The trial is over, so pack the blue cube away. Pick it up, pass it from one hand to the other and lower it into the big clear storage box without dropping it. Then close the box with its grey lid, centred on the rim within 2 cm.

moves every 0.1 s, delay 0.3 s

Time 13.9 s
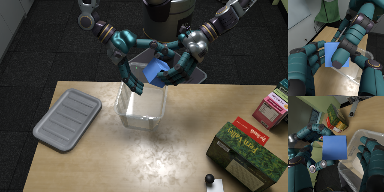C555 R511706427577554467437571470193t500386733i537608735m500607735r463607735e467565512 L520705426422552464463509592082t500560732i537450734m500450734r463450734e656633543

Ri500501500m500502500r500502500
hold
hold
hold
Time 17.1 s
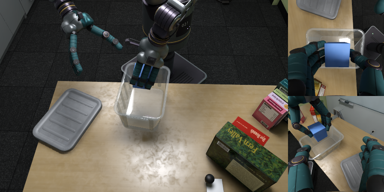C555 R446707450553557438424500435202t500380732i537616735m500617735r463617735e459564523 L497723436473596505516500599082t500560732i537450734m500450734r463450734e587620521

hold
L499498501
L499499501
L496506496
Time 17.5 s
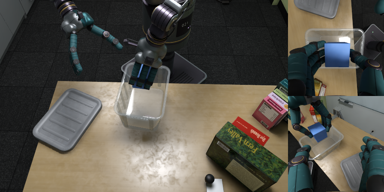C555 R446707450553558438424500435202t500380732i537616735m500617735r463617735e459563523 L497723436474596505517500598082t500560732i537450734m500450734r463450734e586620521

L493515492e484522492
L493527493e485526491
L496537497e491525492
L499545500499499500500e496526492
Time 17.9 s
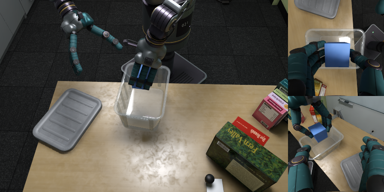C555 R446707450553558438424500435202t500380732i537616735m500617735r463617735e459563523 L496724435474596505517500598082t500560732i537450734m500450734r463450734e585621521

L500548502e499527493
L500549503e498528493
L500548502e496528494
L500544501e495527495
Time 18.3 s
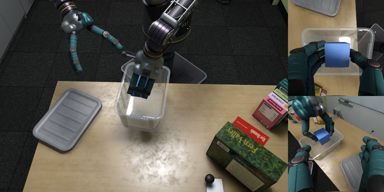C555 R446707450553558438424500435202t500380732i537616735m500617735r463617735e459563523 L494739433475597506517499598082t500560732i537450734m500450734r463450734e581631517

L500540502e494526495
L501534503e497522497
L501528502e496520497
L501522501e495517498
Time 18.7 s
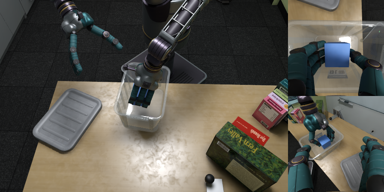C555 R446707450553558438424500435202t500380732i537616735m500617735r463617735e459563523 L494760433474597506517499599082t500560732i537450734m500450734r463450734e580642515

L500518502e494516498
L500512501e495511499
L500507501e495507500
Le496506500
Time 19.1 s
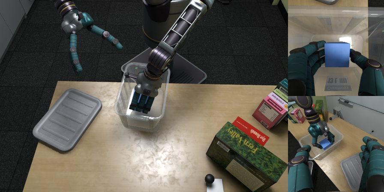C555 R446707450553558438424500435202t500380732i537616735m500617735r463617735e459563523 L495773433474596505517499599082t500560732i537450734m500450734r463450734e579650514

L500500502
hold
hold
hold
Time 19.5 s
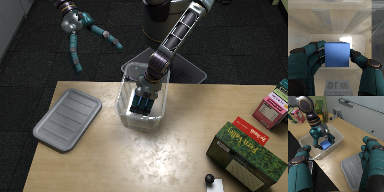C555 R446707450553558438424500435202t500380732i537616735m500617735r463617735e459563523 L494778433474597505517500599082t500560732i537450734m500450734r463450734e578653514

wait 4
L500499501
L500501501
L500503502
L500504502
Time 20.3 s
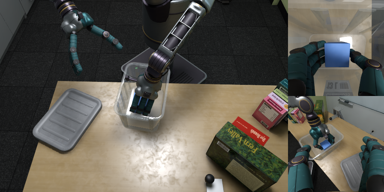C555 R446707450553558438424500435202t500380732i537616735m500617735r463617735e460563523 L494778433474597504517500599082t500560732i537450734m500450734r463450734e578653514

L500504502
L500498502
hold
hold
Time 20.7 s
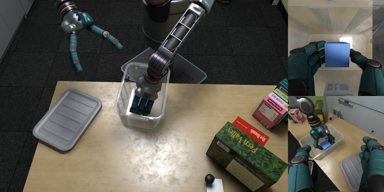C555 R446707450553558438424500435202t500380732i537616735m500617735r463617735e460563523 L494779433474596504517500599082t500560732i537450734m500450734r463450734e578654514

hold
hold
hold
Lt500484498i500509499m500510499r500510499
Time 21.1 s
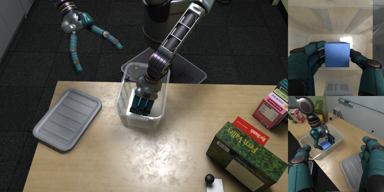C555 R446707450553558438424500435202t500380732i537616735m500617735r463617735e460563523 L494779433474597504517500599082t500560732i537450734m500450734r463450734e578653514

Lt500497500i500502500m500502500r500502500
Lt500501500i500499500m500499500r500499500
Lt500501500i500499500m500499500r500499500
Lt500501500i500498500m500498500r500498500
Lt500502500i500497500m500497500r500497500
Lt500507500i500488500m500489500r500489500
Lt500514500i500484500m500484500r500484500
Lt500516500i500481500m500481500r500481500
Lt500510500
Lt500503500
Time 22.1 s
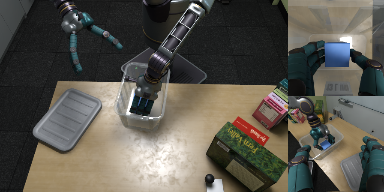C555 R446707450553558438424500435202t500380732i537616735m500617735r463617735e460563523 L494779433474597504517500599092t500565732i537445734m500445735r463445735e578654514

Lt500499500
hold
hold
R498499500501501500500
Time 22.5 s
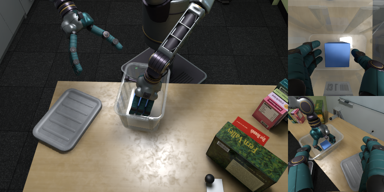C555 R446707450553558438424500435202t500380732i537616735m500617735r463617735e460563523 L494779433474597504517500599123t500578732i537426734m500426735r463426735e578654514

R494502498503504501500
R489505495506507501500 L501493501
R485507492509510501500 L501483502
R482509489511512502500 L500470501
R480510488512513503500 L500458501
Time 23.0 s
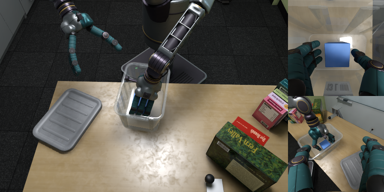C555 R445708449551560438422502438202t500380732i537616735m500617735r463617735e460563523 L494779433474597505517500599123t500578732i537426734m500426735r463426735e578654514

R479510487512514503500 L500450501
R477510487512514503500 L500446501
R478511487512514504500 L500445502e498478505
R478511487512514504500 L500444502e498480505
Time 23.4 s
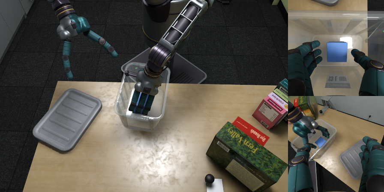C555 R437713444540570441412510453202t500380732i537616735m500617735r463617735e462562523 L494767433474597504516501599123t500578732i537426734m500426735r463426735e580646514

R479511487513514504500 L504444502501500501500e502480505
R478510487513514504500 L511446503501499503500e513479506
R478511486512514504500 L522450503501497506500e530480507
R479511486512514504500 L534457504501495510500e550484510
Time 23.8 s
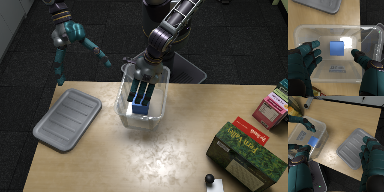C555 R427719438527581449405515473202t500380732i537616735m500617735r463617735e464562522 L494745433474597503516501599123t500577732i537426734m500426735r463426735e582633517

R479513485512514504500 L544465504501493513500e565490513
R479516485512513504500 L551473506501492516500
R478523485512513504500 L553478506502492517500
R478532485512513504500 L554482506502491518500
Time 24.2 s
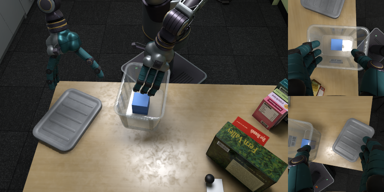C555 R417725432516591461401515496202t500380732i537616735m500617735r463617735e464564517 L504726434465594500510504599123t500577732i537426734m500426735r463426735e596621522

R478539485511513504500 L553483506502491518500
R480545487510512504500 L554483506502492518500
R482548490509511504500 L552483506502492517500e563530529
R485550491507509504500 L549484506501493516500
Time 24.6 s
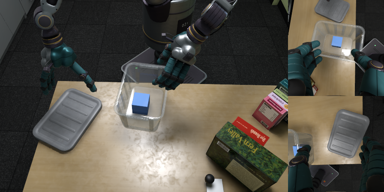C555 R408737426507597477402511517202t500380732i537616735m500617735r463617735e462573503 L524717435445584493496506600123t500577732i537426734m500426735r463426735e628618531

R486548492506508504500 L543486506501494514500
R488545494505507503500 L536488505501495513500
R489541495505506503500 L529491504501496511500
R490535495504505503500 L523492503501497509500
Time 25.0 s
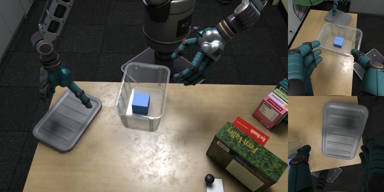C555 R401757422503599490406506533202t500380732i537616735m500617735r463617735e461591484 L544711437430570485484504599123t500577732i537426734m500426735r463426735e655626545

R492528496503504503500 L516494503501498506500
R494521498502503502500 L509496502501499503500
R496515500501502502500
R497507501
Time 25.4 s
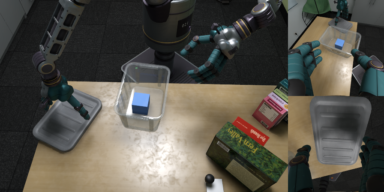C555 R396773419500600499409501541202t500380732i537616735m500617735r463617735e461609471 L555707438422560481477501597123t500577732i537426734m500426735r463426735e668633555

hold
hold
hold
hold
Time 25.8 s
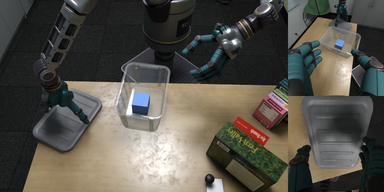C555 R394779418499600501410498544202t500380732i537616735m500617735r463617735e461616467 L557707438421559481477500597123t500577732i537426734m500426735r463426735e670635556

hold
L499499502
hold
hold
hold
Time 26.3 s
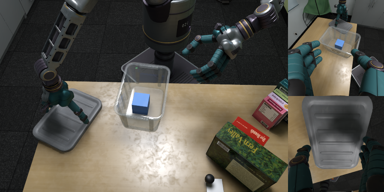C555 R395779418498600501410498544202t500380732i537616735m500617735r463617735e461616468 L557707438421559481477500597123t500577732i537426734m500426735r463426735e670635556

R500498501t500499499i500501499m500501499r500501499
Rt500493496i500508496m500508496r500508496 L500498501
Rt500480487i500519489m500519489r500519489
Rt500475481i500526484m500526484r500526484
R500498502t500475481i500521487m500520487r500520487 L500498502
Ri500515490m500514490r500514490
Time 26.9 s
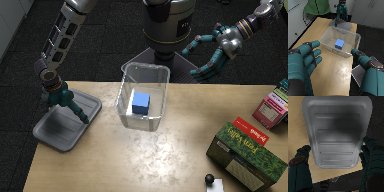C555 R394779418498600501410498544202t500379731i537618734m500619734r463619734e461616468 L557707438421559481477500597123t500577732i537426734m500426735r463426735e670635556

Rt500491493
Rt500498497
hold
R499502500i500500499
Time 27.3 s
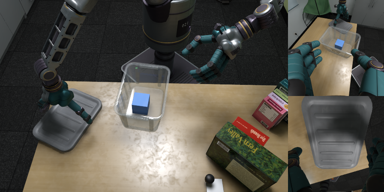C555 R394779418498600501410498544202t500352711i537645718m500645718r463645718e461616468 L556707438421559481477500597123t500577732i537426734m500426735r463426735e670635556

R496512498500501500500
R494522498
R496526499
R498523500499500500500
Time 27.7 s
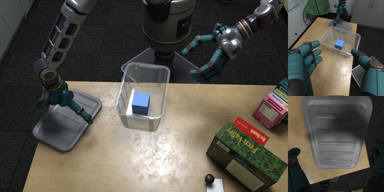C555 R394779418498600501410498544202t500351709i537648715m500648715r463648715e461616467 L557707438421559481477500597123t500577732i537426734m500426735r463426735e670635556

R500516500
R500510502
R501503501
hold
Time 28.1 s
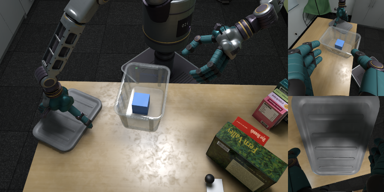C555 R392790417499600502410498544202t500350708i537647715m500648715r463648715e458625465 L556707438421559481477500597123t500577732i537426734m500426735r463426735e670635556

hold
hold
hold
hold
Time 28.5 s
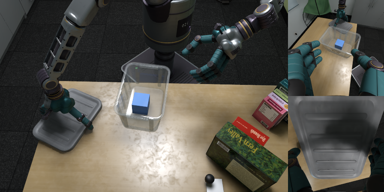C555 R393793417499600501410498544202t500350708i537647715m500648715r463648715e458627464 L557707438421559481477500597123t500577732i537426734m500426735r463426735e670635556

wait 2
Rt500505505i500494502m500495502r500495502
R500498500t500510510i500489507m500489506r500489506
Rt500512512i500487509m500487508r500487508
Rt500514511i500501499m500489507r500489507
Rt500508504i500500499m500501499r500501499
Rt500516507i500495501m500497501r500497501
